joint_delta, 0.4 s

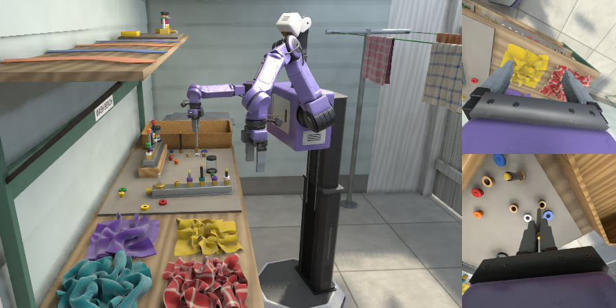R joints 141 95 39 103 50 111 15, 419 -512 156, 0 0 -100, -66 -75 0, 11. L joints 157 -14 -42 112 49 -73 -31, 405 425 291, 0 0 -100, 0 100 0, 94. Torso joints 815. Base. Camera 823 1552 749, -27 -90 -33, -96 28 0

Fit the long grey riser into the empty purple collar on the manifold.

R509410507611579494671489 B500500500
